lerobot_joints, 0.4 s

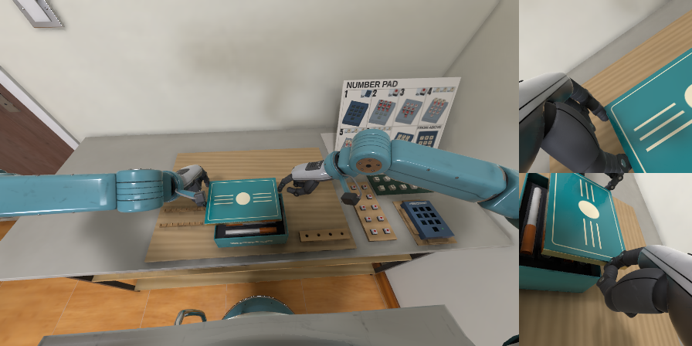R joints 65 55 -72 123 66 -59 12, 413 -141 904, -7 -3 -100, 58 82 -6, 0, tips 33 78 94, 29 109 121, 5 40 64. L joints 84 51 -100 132 30 -70 98, 436 133 905, 2 -20 -98, -100 0 -2, 32, tips 15 -14 124, 15 -79 126, 7 -43 74. Torso joints 301. Base. Camera 146 -5 1350, 62 -4 -78, -6 -100 0
{"right_j1.pos": 65.3, "right_j2.pos": 54.8, "right_j3.pos": -72.1, "right_j4.pos": 123.1, "right_j5.pos": 65.8, "right_j6.pos": -59.1, "right_j7.pos": 12.3, "right_grip.pos": 0, "right_thumb_x.pos": 32.7, "right_thumb_y.pos": 78.1, "right_thumb_z.pos": 94.3, "right_index_x.pos": 28.6, "right_index_y.pos": 109.4, "right_index_z.pos": 121.3, "right_middle_x.pos": 5.4, "right_middle_y.pos": 40.0, "right_middle_z.pos": 64.1, "left_j1.pos": 84.0, "left_j2.pos": 50.6, "left_j3.pos": -100.2, "left_j4.pos": 132.0, "left_j5.pos": 30.4, "left_j6.pos": -69.8, "left_j7.pos": 97.9, "left_grip.pos": 33, "left_thumb_x.pos": 14.7, "left_thumb_y.pos": -14.1, "left_thumb_z.pos": 123.6, "left_index_x.pos": 15.1, "left_index_y.pos": -79.3, "left_index_z.pos": 125.5, "left_middle_x.pos": 6.6, "left_middle_y.pos": -43.1, "left_middle_z.pos": 74.0, "t1.pos": 301.4, "forward.pos": 0.0, "left.pos": 0.0, "turn_left.pos": 0.0}

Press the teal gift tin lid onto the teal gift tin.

{"right_j1.pos": 62.6, "right_j2.pos": 61.3, "right_j3.pos": -71.8, "right_j4.pos": 130.9, "right_j5.pos": 64.5, "right_j6.pos": -57.5, "right_j7.pos": 13.9, "right_grip.pos": 0, "right_thumb_x.pos": 32.7, "right_thumb_y.pos": 78.0, "right_thumb_z.pos": 94.3, "right_index_x.pos": 32.5, "right_index_y.pos": 118.3, "right_index_z.pos": 117.3, "right_middle_x.pos": 5.4, "right_middle_y.pos": 40.0, "right_middle_z.pos": 64.0, "left_j1.pos": 81.2, "left_j2.pos": 47.3, "left_j3.pos": -100.2, "left_j4.pos": 138.1, "left_j5.pos": 26.7, "left_j6.pos": -77.4, "left_j7.pos": 103.0, "left_grip.pos": 33, "left_thumb_x.pos": 18.0, "left_thumb_y.pos": -14.2, "left_thumb_z.pos": 124.2, "left_index_x.pos": 16.3, "left_index_y.pos": -78.5, "left_index_z.pos": 125.7, "left_middle_x.pos": 6.6, "left_middle_y.pos": -43.1, "left_middle_z.pos": 74.1, "t1.pos": 301.4, "forward.pos": 0.0, "left.pos": 0.0, "turn_left.pos": 0.0}
